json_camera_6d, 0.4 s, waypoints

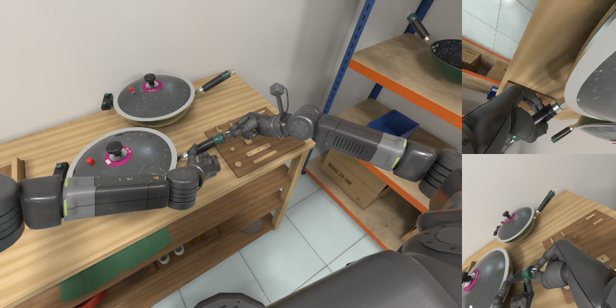R -4 -59 676, -87 44 22, -6 -54 84, 0, tips 15 41 124, 17 52 125, 7 44 69, -10 41 62, -22 40 56. L -98 -8 694, -13 -74 65, -46 -54 -71, 24, tips 15 -27 124, 24 -66 126, 7 -66 125, -10 -43 55, -22 -42 51. Base. Head -22 50. Camera 633, 0 -64 -77
{"right": {"position": [-0.004, -0.059, 0.676], "rotation": [-0.485, -0.721, -0.496, -0.057, -0.539, 0.840], "gripper": 0.000, "thumb": [0.015, 0.041, 0.124], "index": [0.017, 0.052, 0.125], "middle": [0.007, 0.044, 0.069], "ring": [-0.010, 0.041, 0.062], "little": [-0.022, 0.040, 0.056]}, "left": {"position": [-0.098, -0.008, 0.694], "rotation": [-0.877, 0.396, 0.271, -0.461, -0.537, -0.706], "gripper": 0.024, "thumb": [0.015, -0.027, 0.124], "index": [0.024, -0.066, 0.126], "middle": [0.007, -0.066, 0.125], "ring": [-0.010, -0.043, 0.055], "little": [-0.022, -0.042, 0.051]}, "base": [0.000, 0.000, 0.000], "head": [-0.385, 0.871]}

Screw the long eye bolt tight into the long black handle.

{"right": {"position": [-0.005, -0.060, 0.676], "rotation": [-0.382, -0.889, 0.254, 0.309, 0.136, 0.941], "gripper": 0.000, "thumb": [0.016, 0.045, 0.123], "index": [0.018, 0.048, 0.123], "middle": [0.007, 0.044, 0.068], "ring": [-0.010, 0.042, 0.061], "little": [-0.021, 0.040, 0.055]}, "left": {"position": [-0.098, -0.009, 0.694], "rotation": [-0.877, 0.397, 0.272, -0.462, -0.537, -0.706], "gripper": 0.009, "thumb": [0.017, -0.042, 0.120], "index": [0.023, -0.060, 0.124], "middle": [0.006, -0.054, 0.120], "ring": [-0.010, -0.043, 0.056], "little": [-0.021, -0.042, 0.051]}, "base": [0.000, 0.000, 0.000], "head": [-0.385, 0.871]}
